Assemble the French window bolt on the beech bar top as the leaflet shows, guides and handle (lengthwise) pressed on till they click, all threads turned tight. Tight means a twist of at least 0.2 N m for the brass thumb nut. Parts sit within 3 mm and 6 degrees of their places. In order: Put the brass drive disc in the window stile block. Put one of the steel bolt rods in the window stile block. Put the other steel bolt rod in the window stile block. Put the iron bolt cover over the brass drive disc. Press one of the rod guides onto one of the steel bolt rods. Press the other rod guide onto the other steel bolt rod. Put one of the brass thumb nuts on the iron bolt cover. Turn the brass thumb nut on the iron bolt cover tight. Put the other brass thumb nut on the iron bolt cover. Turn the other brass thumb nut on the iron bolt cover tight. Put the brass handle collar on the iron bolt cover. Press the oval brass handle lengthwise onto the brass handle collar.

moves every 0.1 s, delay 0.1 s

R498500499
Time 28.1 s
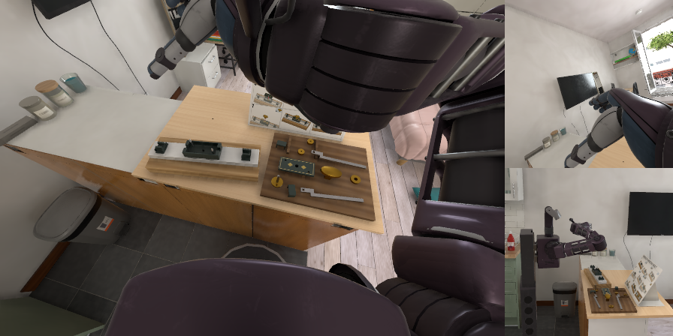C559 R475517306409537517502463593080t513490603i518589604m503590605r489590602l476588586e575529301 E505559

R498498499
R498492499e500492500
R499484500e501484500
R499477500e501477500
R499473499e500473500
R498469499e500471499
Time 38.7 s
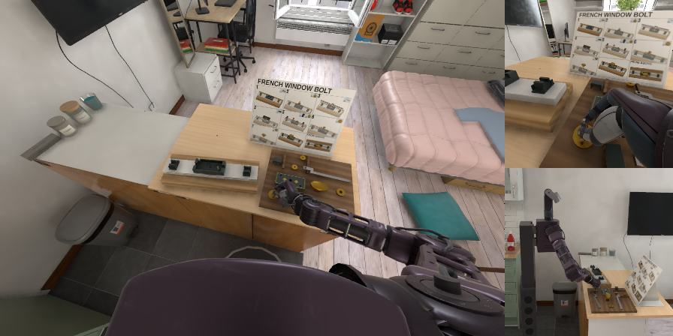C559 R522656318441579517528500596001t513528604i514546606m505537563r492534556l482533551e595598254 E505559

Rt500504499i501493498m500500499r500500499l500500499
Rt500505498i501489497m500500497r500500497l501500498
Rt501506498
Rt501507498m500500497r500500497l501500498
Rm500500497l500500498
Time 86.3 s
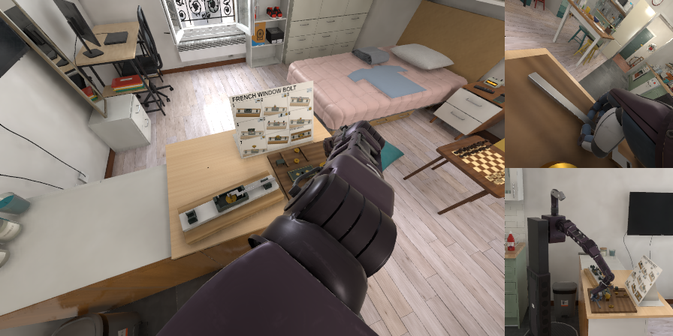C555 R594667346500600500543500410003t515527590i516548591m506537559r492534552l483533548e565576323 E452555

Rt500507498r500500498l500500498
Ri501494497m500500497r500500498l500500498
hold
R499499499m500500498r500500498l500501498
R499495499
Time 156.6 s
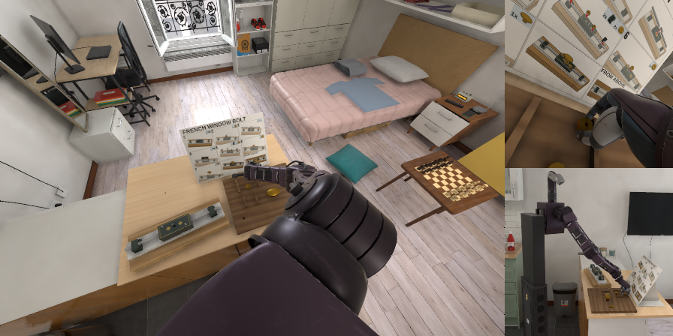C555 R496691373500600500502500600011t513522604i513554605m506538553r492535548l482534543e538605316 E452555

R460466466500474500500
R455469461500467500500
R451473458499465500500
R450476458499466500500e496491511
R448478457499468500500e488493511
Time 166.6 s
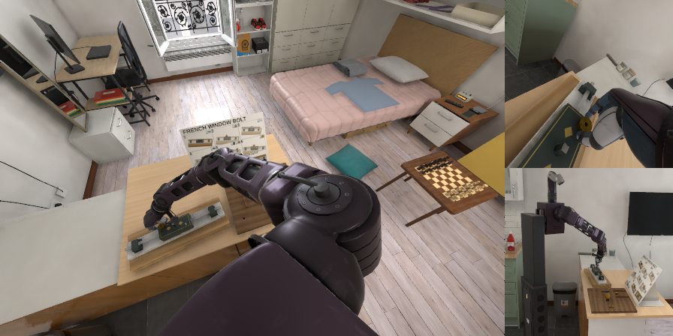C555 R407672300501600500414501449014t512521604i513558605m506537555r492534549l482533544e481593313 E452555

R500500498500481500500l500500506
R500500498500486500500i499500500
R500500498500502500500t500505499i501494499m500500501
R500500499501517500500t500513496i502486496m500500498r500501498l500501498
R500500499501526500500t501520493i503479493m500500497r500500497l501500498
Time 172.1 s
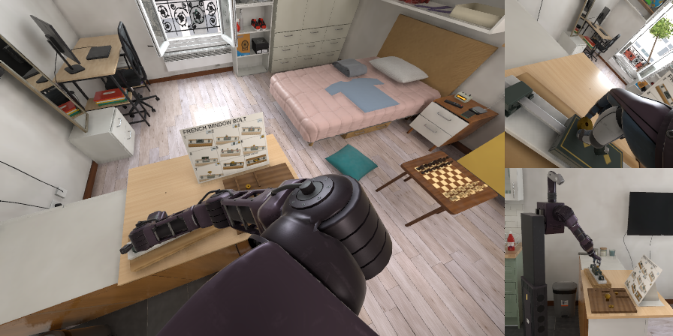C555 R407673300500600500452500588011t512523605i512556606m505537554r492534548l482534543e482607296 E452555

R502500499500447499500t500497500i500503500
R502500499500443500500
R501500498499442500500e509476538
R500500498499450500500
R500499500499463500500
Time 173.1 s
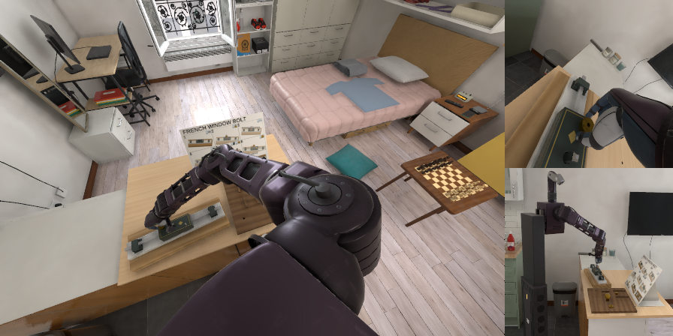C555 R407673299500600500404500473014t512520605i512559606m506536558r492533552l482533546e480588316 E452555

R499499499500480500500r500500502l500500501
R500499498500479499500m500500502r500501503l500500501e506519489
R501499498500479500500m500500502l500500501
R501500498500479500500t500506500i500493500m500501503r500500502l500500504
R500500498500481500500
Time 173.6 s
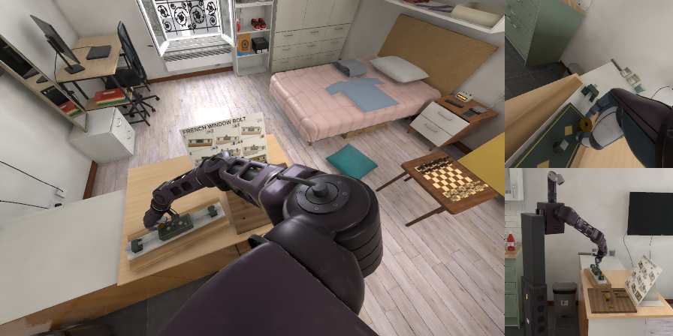C555 R407672300500600500418500443013t512521605i512557606m506536561r492534555l482533548e480593312 E452555

R499500498500488500500i500497500
R500500499500504500500t500506498i501492497l501500500
R500500499501519500500t501515495i503485495m500500498r500500498l501500498
R501500499501527500500t502522492i504479492m500500497e512493517
R501499499500529500500i503479492r500500497l500500498e510493514
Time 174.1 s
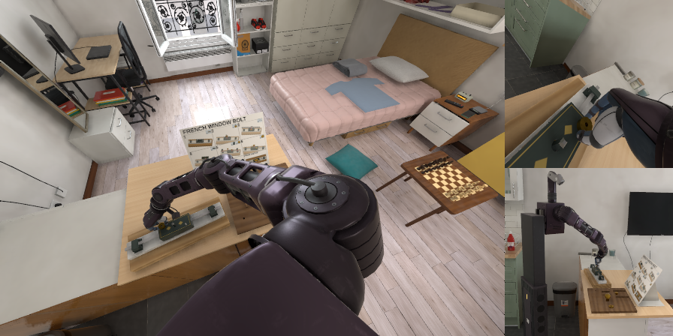C555 R407673300501600501412501452009t511524604i514555606m506537560r492533554l483533549e482593313 E452555

R501499498499529500500m500500497l500500498
R501499498499528500500t504520493r500500498
R500499498500528501500m500500497r500500498l500500498
R500499498500529501500
R500499498501538500500m500500497r500500498l500501498
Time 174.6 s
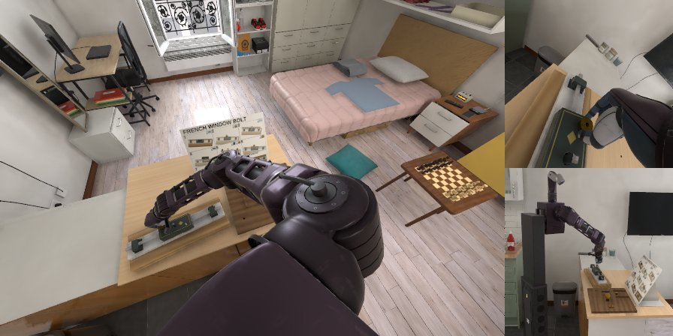C555 R407673299500600500400500497009t511524604i512555605m506537556r492533551l482533546e487596314 E452555

R500499499501550500500e509531472
R500499499501558500500t505520493m500500498r500501498l500501498
R500499499501561500500
R501499499501561500500e477513456
R501499498501559500500i504479492m500501499r499501499l500501499e466500459
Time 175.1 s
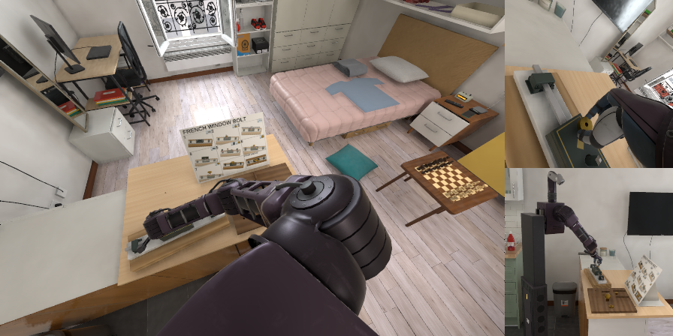C555 R407673300500600499436501577009t512524604i512555605m506537554r492534548l482534544e485608297 E452555

R501499498501542500500
R501499497501521499500
hold
R501499498r500501499
hold
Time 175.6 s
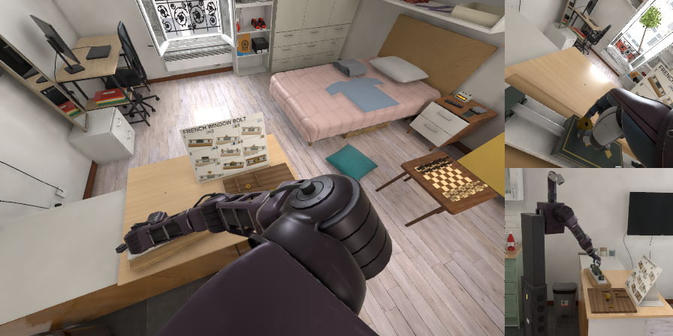C555 R407673300500600500469500595010t512524604i514555606m506538553r491535547l482535543e478607289 E452555

R501499498500492500500t503512497i501486496
R500499498500473500500t500502500i500498500r500499501e517500526
R501499498499454500500t500498500i501502500
R501499498499445499500t500497500i501503500
R501500499499444499500e520486540
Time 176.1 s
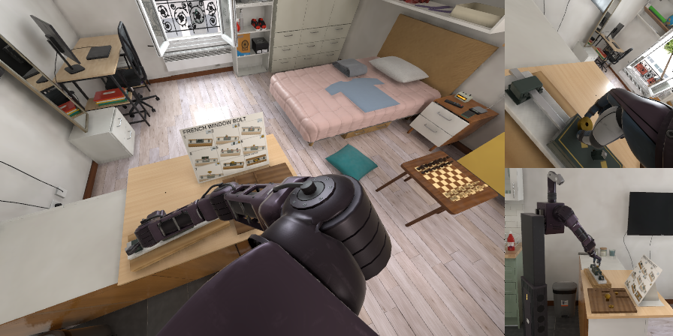C555 R407672299500600500427500569014t512522604i514559606m506538553r492534548l482535543e486606302 E452555

R500500499500443500500
R500500499499447500500
R501499500499459500500t500499500i499500500m500499504r500500502l500498502e493473524
R500499500499469500500i499500499m500500505l500499502
R500499500499475500500m500499505
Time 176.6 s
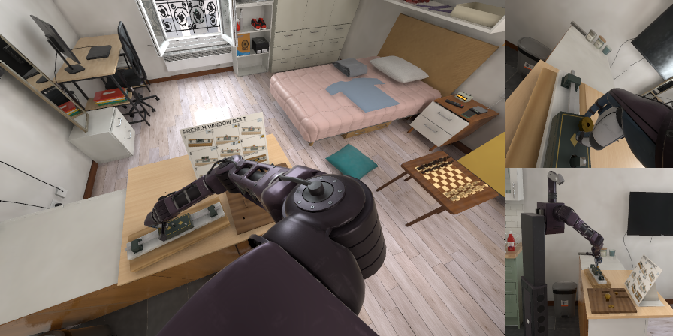C555 R407673299501600500400501497015t512520604i513559606m506537556r492534549l482534544e486595315 E452555

R500499499499476500500r500500502l500500501
R500499500500477500500m500499503l500500501e483481502
R499499501500478500500l501498503
R499499499500479500500m499500503r500500502
R500499498500478500500l501499503e504519488
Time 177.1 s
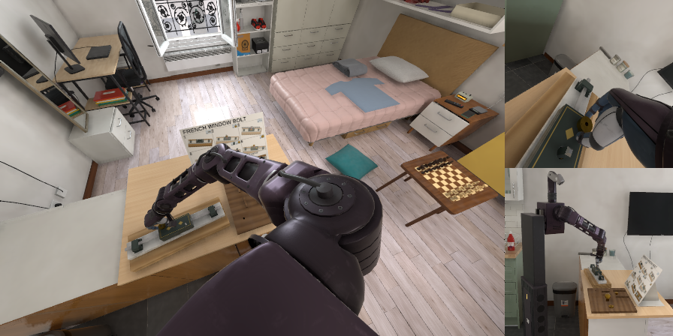C555 R407673300501600500408501460015t512520604i513559605m506536561r492534552l482533547e481590315 E452555

R501499498500478500500r500500502
R501500499499479500500t501505500i500496500r500500503l500500502
R500500498500481500500
R500500498500492500500t500505500
R500500498501509500500t500503499
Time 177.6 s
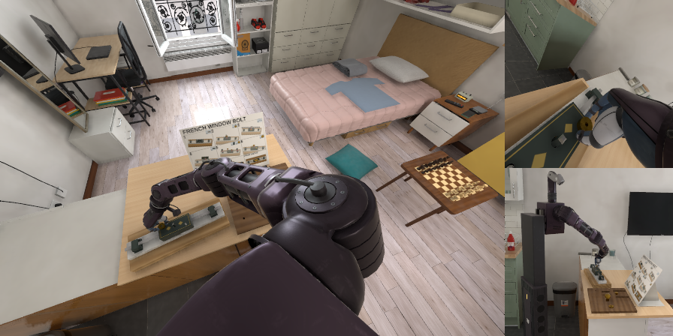C555 R407672299501600500424500435012t513522605i513557605m505536562r492534555l482532550e479594309 E452555

R500500499501522500500t501512496i501490497m500500499r500500498l500501499
R500500499501527500500t502519493i502483494m500500497l501500498
R500499499500528500500t503520493i503481493r500500498l501500498e507491514
R500499498499528501500m500500497r500500498l501500498
R500499497499527501500m500500497r500500498l501500498
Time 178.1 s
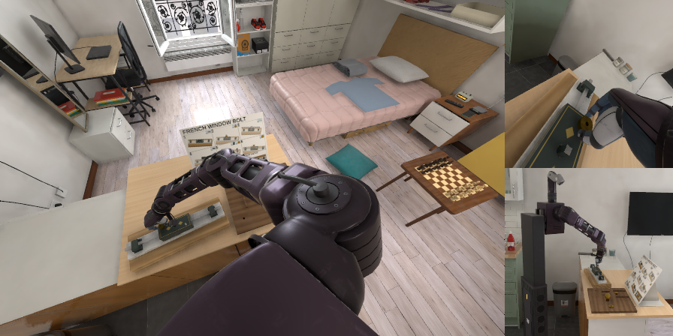C555 R407672300501600500404501471009t511525604i515555605m505536559r492534553l483533548e483591316 E452555

R500499497500527501500r500500498l500500498
R500499498500529500500t505519494m500500497r500500498l500500498
R500499498500539500500
R500499499501550500500t507519494m501500498r500500498l500500498e507529472
R500499499501559500500
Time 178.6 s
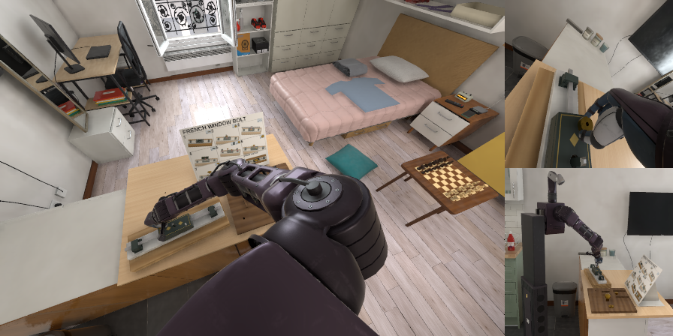C555 R407672299501600499404501528008t510525604i515556605m505536555r492534550l482533545e490602309 E452555

R499499499501561500500i501481493m500501498r500501498l500501499e485519459
R500499498501562500500
R500499498501556500500t505516495i501485495e467500461
R501499498501522499500t501506499i500494499m500500501
R500499498501480499500t500499500i501501500m501499501r500499501l500499500e508494520
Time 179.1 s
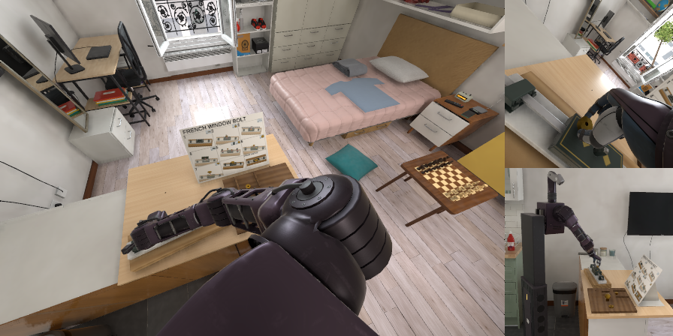C555 R407673300500600500458500591010t512524604i514556605m505537553r492535548l482534544e481607294 E452555

R501500499500452499500t500498500i501501500
R502500499500445500500
R502500500499444500500e515481539
R501500499499445500500
R500500500499454500500
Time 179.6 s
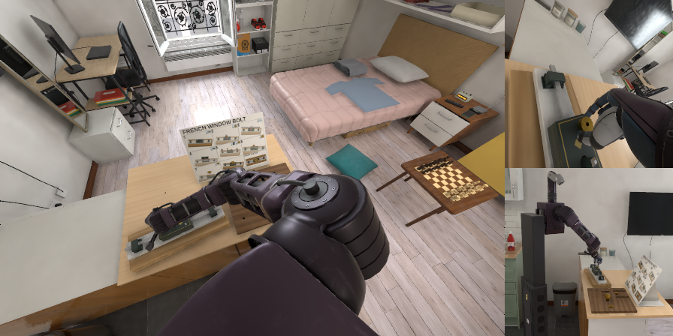C555 R407673299500600500403500526012t512522604i515558605m506536554r492534549l482533544e488600311 E452555

R500500500500467500500
R500499499500474500500
R501499498499476499500t500501500
R500499500499477499500
R499499502500479500500t500498500i500499500m499500502r500500501l500500501e485485500
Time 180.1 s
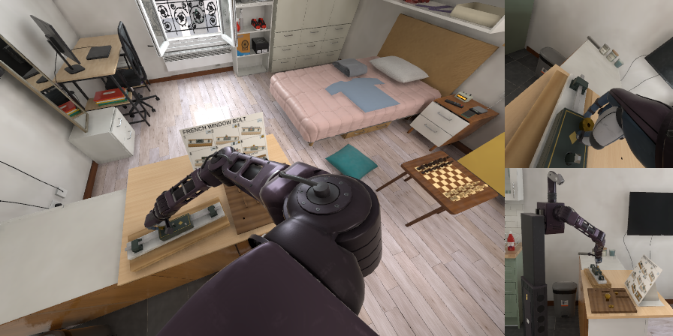C555 R407673299501600500403501477012t512522604i515557605m506536554r492534549l482533544e481589316 E452555

R498499502501480500500
R499499499500480500500
R500499498500480500500i499499500e505519488
R501499498500479500500l501500501
R501500498500480500500t501505500i498497500m500500507r500500505l501500505
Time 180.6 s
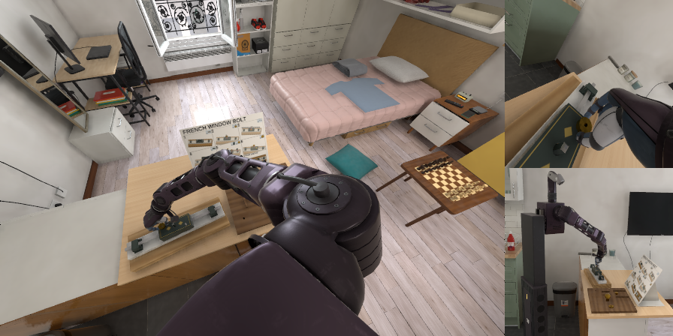C555 R407673300501600500415501447014t512520604i514557605m505536556r492534550l482533545e481593312 E452555

R500500498500482500500i498501500
R500500499500492500500t501502500
R500500499500508500500t500507498i501492498m500501500
R500500499501522500500t501515496i502484496m500500497r500500498l500500498
R500500499501528500500t501511497i502488497
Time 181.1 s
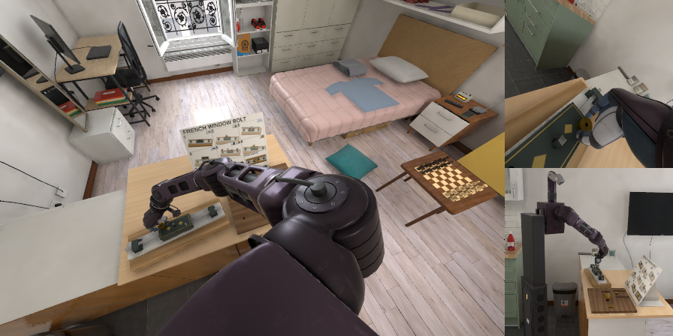C555 R407673300501600500416501445010t512523604i513555605m505537561r492534554l482533549e481594312 E452555

R501500499500528500500t502513496i502487496m500500497r500500497
R501500498499527500500t503515495i502485495m500500497l501500498e505494510
R501500497499526500500t503517495i502483494r500500498
R500499497500526500500t504518494i503480493m500500497r500500498l501500498
R500499498500526500500t504519494r500500498l500500498
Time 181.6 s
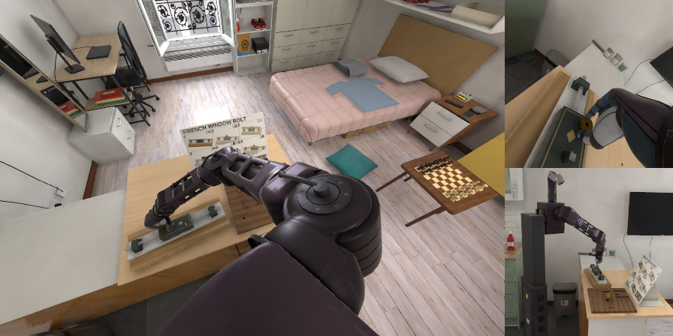C555 R407673299501600500401501486009t511524604i513555605m505537556r492534551l483533546e485593315 E452555

R500500498500534500500t505519494m500500498r500500498l500500498
R500500498501547500500m500500498r499500498e512531475
R500499499501557500500e501528468
R500499499501560501500
R500499499501561500500t507519494m500501499r500501499l500501499
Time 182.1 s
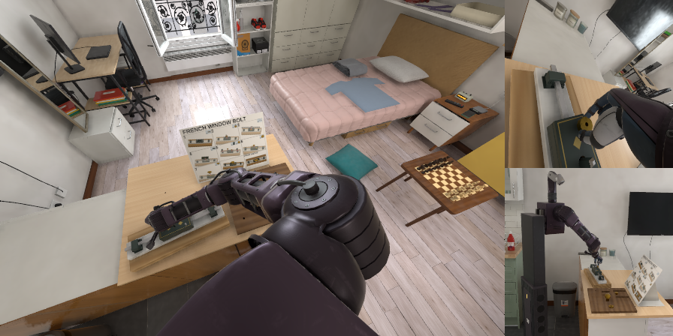C555 R407672299500600499419501559009t511524604i515555605m505537554r492533549l483533544e487605304 E452555

R501500498501561499500e468504455
R501500497501547499500
R501499497501525499500e481493483
hold
R501499498500502499500
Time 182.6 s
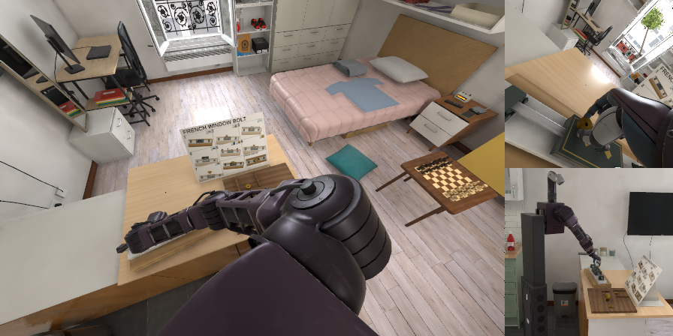C555 R407673300500600500468500595009t512524604i515555605m505538553r492534548l482534543e478606291 E452555

hold
hold
R500500498500479500500t504513496i501486495r500501500l500501500
R500500498500458500500t501504499i500496499r500501500l500501500
R501500498499445500500t500499500i501501500r500499500l500499500e529495544
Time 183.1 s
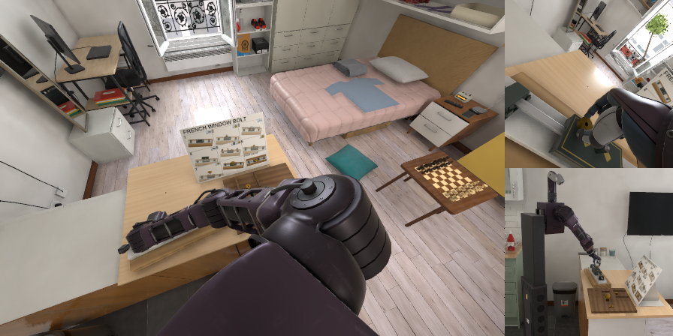C555 R407673300501600501446500584010t514524604i514556606m505538553r492535548l482534543e482606297 E452555

R501500498499444500500t499497500i501502500r500499500l500499500
R500500498499444500500e513479539
R500500498499446500500
R500499500499457500500t500498500
R501499501499469500500t500499500i499500500m500499504r500500502l500500501
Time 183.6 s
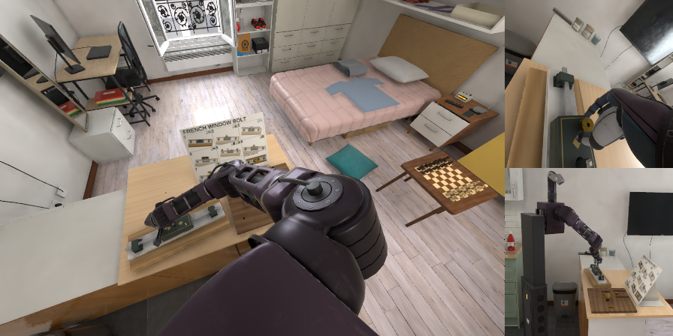C555 R407673299500600500401500510014t513521604i515558606m505538553r492534548l482533543e487597313 E452555

R501500500499476500500i498500500m500500505r500500504l501499504
R500500499500478500500m500500505
R500499499500479500500m500500504r500499503
R500499500500480500500r500500502l500500502e482481501
R499499501500482500500m500500503r500500502l500500502
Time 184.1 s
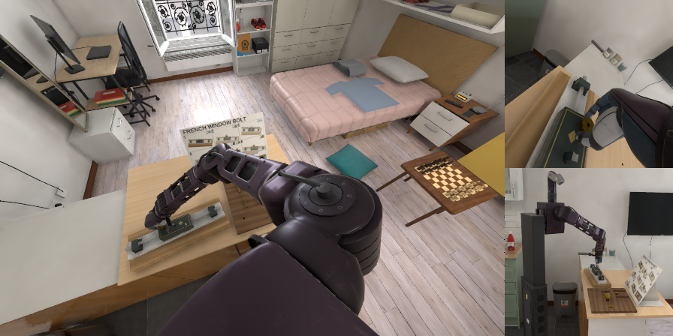C555 R407673299500600500404500472015t513520604i513558606m505537560r492533553l482532548e479586316 E452555

R499499500500482500500
R500499498500482500500r500500502
R501499498500482500500m500500501e505518489
R501499498500482500500t500501500i500498500l500500501
R501500498500482500500t500505500i500494500
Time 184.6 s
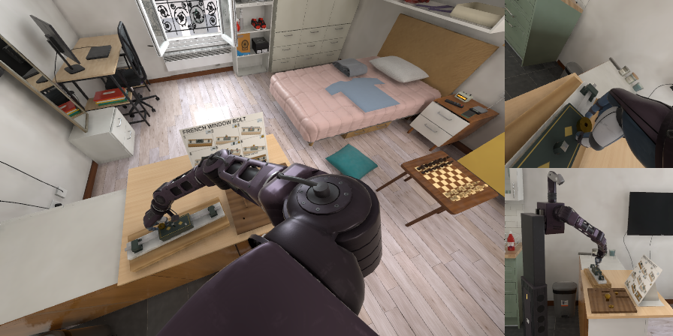C555 R407673300500600500416500446015t513520604i513558606m505537562r492533555l482532549e481593312 E452555

R500500498500483500500
R500500499500494500500t500502500i500498500
R500500499501510500500t500507498i501491497m500500499
R500500499501523500500t500516495i502484494m500500497r500500498l501500498
R500500499500527500500t501521493i503479492
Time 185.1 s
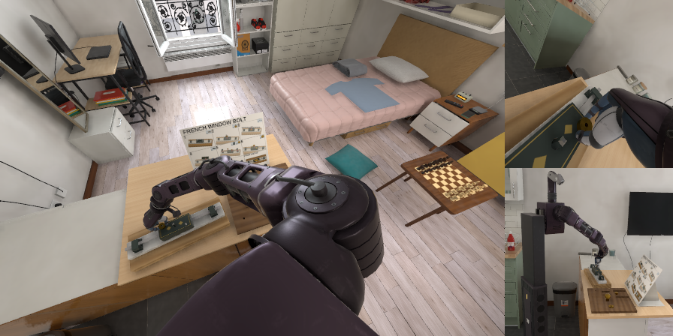C555 R407673299500600501416501446010t512523604i513554605m506537561r492534555l482532550e481593312 E452555

R501500499500527500500m500500497r500500497l501500498e506491513
R501500499500526500500m500500497l501500498
R501500498499526500500r500500498l500500498
R500499498499526500500m500500497r500500498l500500498
R500499499500527500500
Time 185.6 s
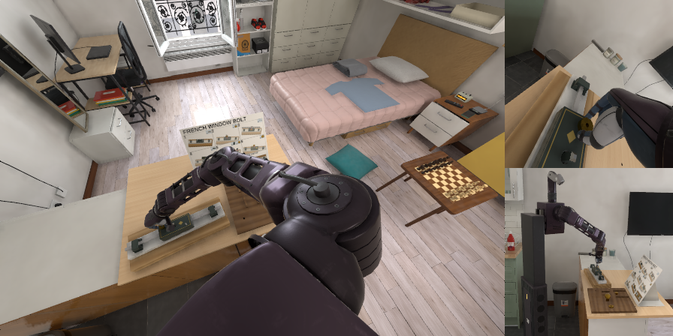C555 R407673299501600499401501487009t511524604i513554605m506537556r492533551l483532546e485593315 E452555

R500500499501536500500t505519493m500500498r500500498l500500498
R501500499501548500500m500500498r500500498l500501498e511531474
R501499499501558500500
R501499499501561500500e489522461
R501499499501561500500t502518494m500501499r499501499l500501499
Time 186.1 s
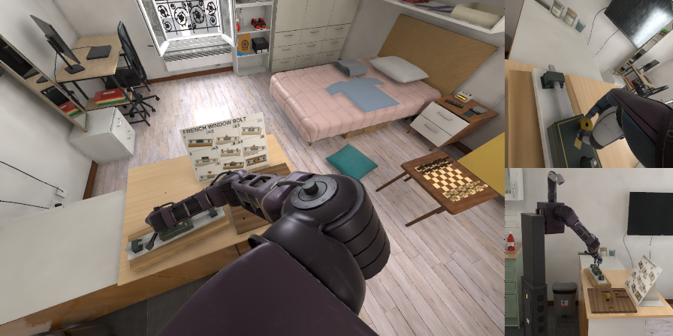C555 R407673299500600499421501561009t513524604i512555605m506537554r492533549l482533544e488606303 E452555

R501500498501559500500t501517495i503481493e468502458
R501500498501529500500t500508498i501492498r500500499
R501499498501487499500t500499500i500501500m500499501r501499501l500499501e504495514
R502500498500456499500t501498500i500503500
R502500499500446499500t501497500
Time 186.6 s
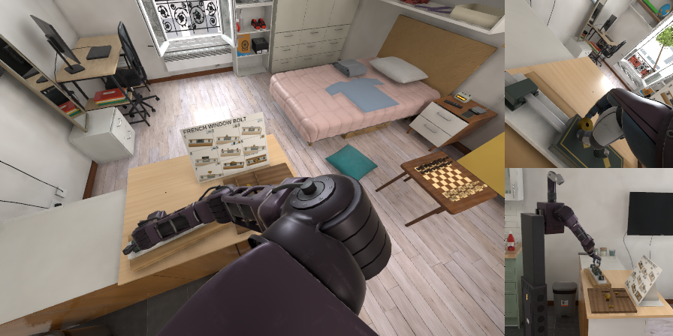C555 R407672300500600500436500577012t513522604i512558606m506537554r492533549l482533544e484606300 E452555

R502500499499443500500t500498500e516482540
R500500498499443500500
R500499499499452500500t500501500
R500499499499465500500t500501500
R500499499499474500500
